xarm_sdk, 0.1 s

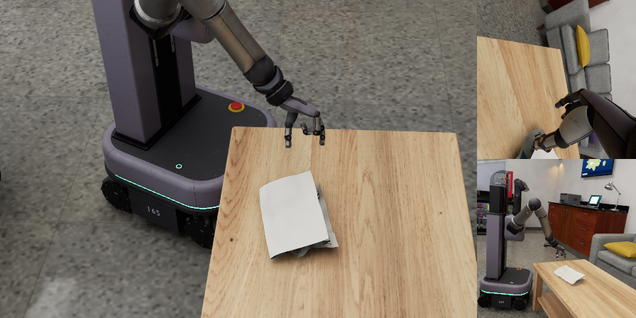R 471 -175 524, 25 -35 -90, 82 58 0, 42, tips 13 1 105, 12 76 106, 6 36 62, -8 34 55. Camera 1108 -1379 1699, -42 61 -67, 85 53 -5
arm.set_servo_cartesian([470.5, -175.4, 524.2, 180.0, 25.7, 125.3])
arm.set_gripper_position(448)
arm.move_thumb(12.6, 0.9, 105.2)
arm.move_index(12.4, 75.8, 105.6)
arm.move_middle(5.6, 36.2, 61.7)
arm.move_ring(-8.1, 34.2, 55.4)

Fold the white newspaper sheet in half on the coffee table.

arm.set_servo_cartesian([460.7, -189.7, 518.7, 180.6, 28.1, 126.0])
arm.set_gripper_position(324)
arm.move_thumb(12.6, 9.5, 104.5)
arm.move_index(12.4, 65.3, 105.5)
arm.move_middle(5.6, 36.2, 61.8)
arm.move_ring(-8.1, 34.2, 55.5)
